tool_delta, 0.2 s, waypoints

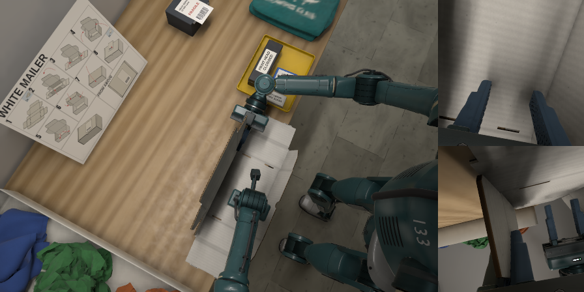R 51 967 251, -40 33 -85, 90 -2 -43, 2. L 77 990 63, 1 100 1, 90 0 -43, 45. Base. Camera 1824, -1 97 25, 100 1 0

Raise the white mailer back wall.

R504500502500501499498 L464491462501510486464 B500500500
